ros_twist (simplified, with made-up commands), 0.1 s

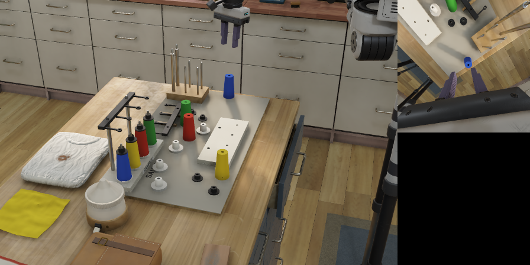R 687 -92 222, 3 8 -100, 93 -37 0, 34. Base. Camera 234 1516 897, 28 -80 -52, -95 -33 -1

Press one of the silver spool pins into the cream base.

twist: {linear: {x: 0.066, y: 0.023, z: -0.034}, angular: {x: 0.03, y: -0.01, z: -0.74}}
gripper: {position: 0.034}
cmd_vel: {linear: {x: 0.000, y: 0.000}, angular: {z: 0.00}}
